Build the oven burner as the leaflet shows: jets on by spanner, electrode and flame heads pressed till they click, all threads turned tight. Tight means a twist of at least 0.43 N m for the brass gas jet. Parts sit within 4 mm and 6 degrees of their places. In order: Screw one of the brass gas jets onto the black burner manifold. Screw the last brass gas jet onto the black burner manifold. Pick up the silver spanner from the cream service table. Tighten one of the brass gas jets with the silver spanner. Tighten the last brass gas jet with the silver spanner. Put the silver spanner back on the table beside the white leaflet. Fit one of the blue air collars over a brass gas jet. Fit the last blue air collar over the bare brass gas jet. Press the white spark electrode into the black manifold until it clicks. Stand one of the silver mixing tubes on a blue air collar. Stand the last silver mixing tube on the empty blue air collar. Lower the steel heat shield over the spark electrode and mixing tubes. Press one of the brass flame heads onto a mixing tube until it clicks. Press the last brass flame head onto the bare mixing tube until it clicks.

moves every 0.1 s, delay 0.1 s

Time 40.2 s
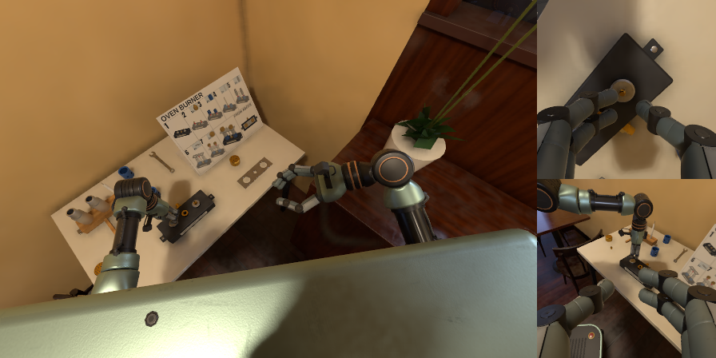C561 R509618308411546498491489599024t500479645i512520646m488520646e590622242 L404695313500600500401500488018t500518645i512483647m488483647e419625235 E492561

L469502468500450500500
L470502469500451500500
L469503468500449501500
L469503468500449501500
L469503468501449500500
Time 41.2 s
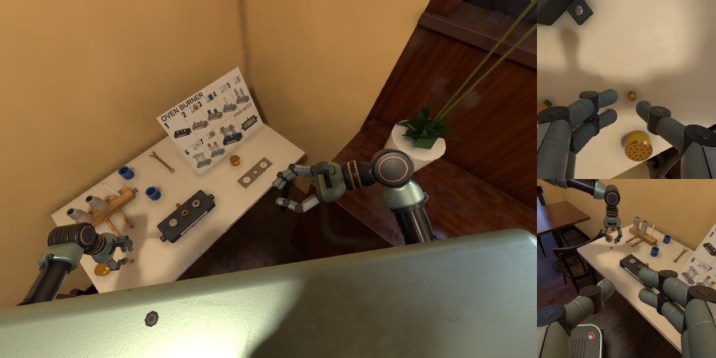C561 R509618308411546498491489599024t500479645i512520646m488520646e590622243 L375699284500600500521500402018t500518645i512483647m488483647e394610213 E492561

L500513498
L501505499
hold
hold
L501508499500501500500
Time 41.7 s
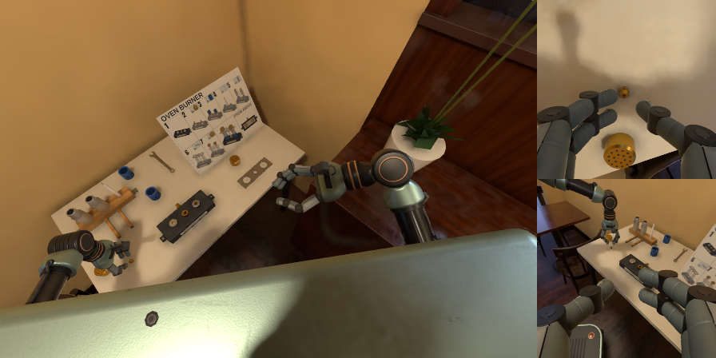C561 R509618308411546498491489599024t500479645i512520646m488520646e590622242 L373705281500600500533500406018t500518645i512483647m488483647e395611213 E492561

L501517500501502500500
L501520500
L500515500500501501500
L500512499
L501508499
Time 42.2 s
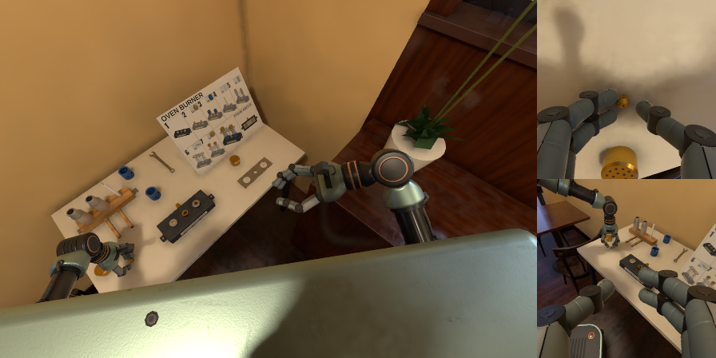C561 R509618308411546498491489599024t500479645i512520646m488520646e590622243 L373712281500600500531500405018t500518645i512483647m488483647e400615218 E492561

L501504499
L501501499
hold
Li500499500
Lt500496500i500504500m500504500
Lm500505500
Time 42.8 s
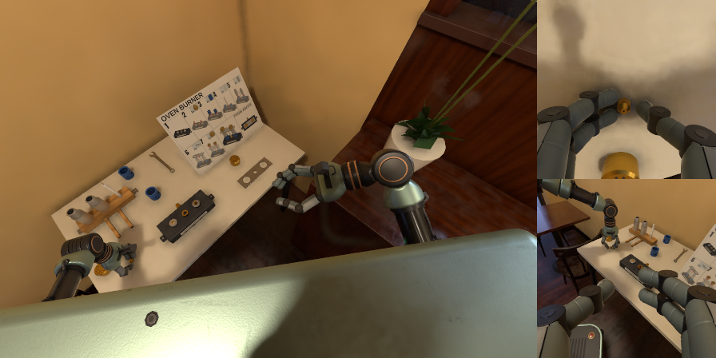C561 R509618308411546498491489599024t500479645i512520646m488520646e590622243 L373714282499600500531500405017t500518645i512484646m488484647e400615218 E492561

Lt500496500i500504500m500505500
Lt500496500i500505500m500505500
Lt500496500m500505500
Lt500496500i500504500m500505500
Lt500496500i500505500m500505500
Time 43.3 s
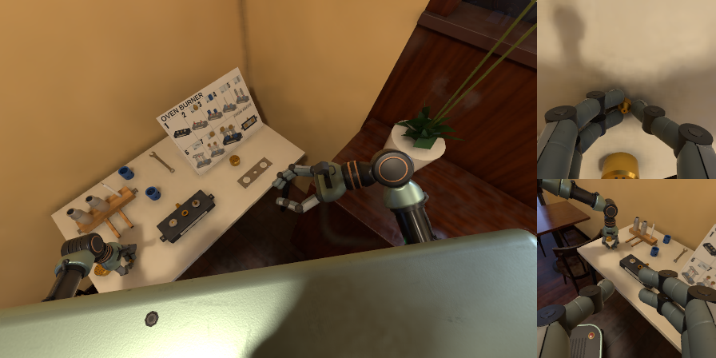C561 R509618308411546498491489599024t500479645i512520646m488520646e590622243 L373714282499600500531500405005t500513645i512490646m488490647e400615218 E492561

Lt500501500i500505500m500500499
Lt500499500i500501500m500501500
Lt500496499i500502499m500504499
Lt500492497i500503498m500506498
Lt500491496i500505497m500507497
Lt500492497
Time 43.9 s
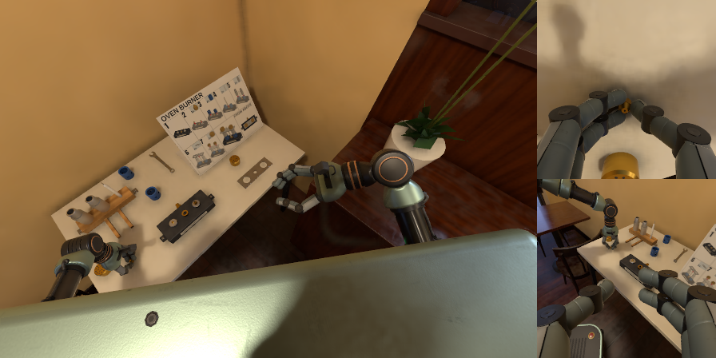C561 R509618308411546498491489599024t500479645i512520646m488520646e590622243 L373714281499600500531500405002t500512646i512492647m488492647e400615218 E492561

Li500505498
hold
L500499499
L500497499
L500495499
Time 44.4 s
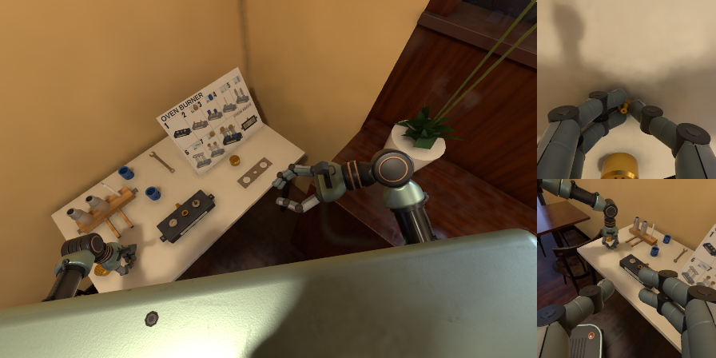C561 R509618308411546498491489599024t500479645i512520646m488520646e590622243 L373714281499600500531500405001t500511645i512492646m488493646e400615218 E492561

L501492500
L503482502
L506470505500499500500
L512459509500493500500
L516456513500484500500
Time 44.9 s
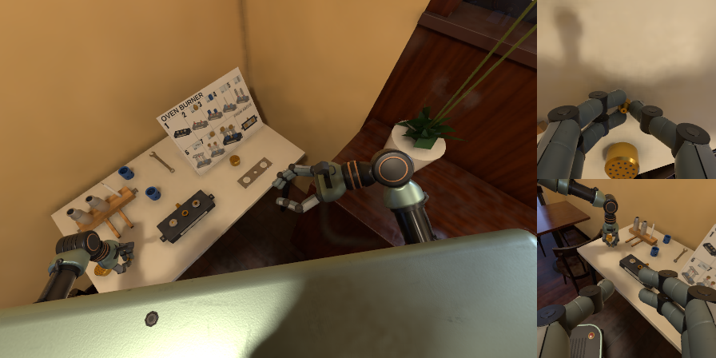C561 R509618308411546498491489599024t500479645i512520646m488520646e590622243 L374707283499600500532500405001t500511645i512492646m488493646e398613215 E492561

L520465518500470500500
L522480519499459500500
L522492520499452500500
L521496520500450500500
L521498520500448500500
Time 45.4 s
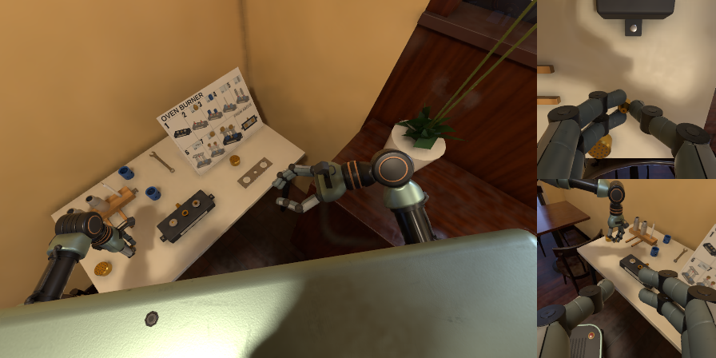C561 R509618308411546498491489599024t500479645i512520646m488520646e590622243 L385693292499600499583500444001t500511645i512492646m488493646e400615218 E492561

L521499519499448501500
L522500519499447501500
L522499519499447502500
L521499518499448502500
L522499520500446502500
